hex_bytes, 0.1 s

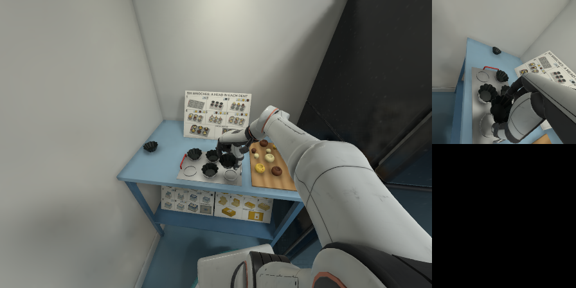R 57 481 468, -3 100 1, -71 -3 70, 42, tips 21 23 177, 22 110 178, 9 62 98, -14 58 87, -30 57 78. Base. Head -10 39. Camera 1441, 0 63 78, 100 0 0

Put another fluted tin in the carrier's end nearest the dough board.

7CD7CB806800800800CCF800800800800800800800800800800800800800800800800800800800800
